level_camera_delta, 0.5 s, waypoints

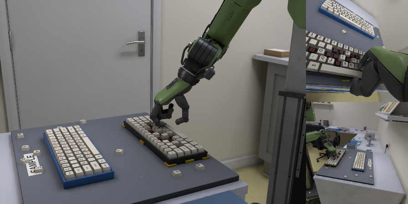R 54 323 882, 10 99 5, -99 10 -6, 15, tips 17 27 107, 17 70 111, 6 43 74, -10 40 66. Base. Camera 364, 0 28 96, 100 -1 0

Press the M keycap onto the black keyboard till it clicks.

R488487497506509500499t500500500i501498497m500500499r500500500 B500500500
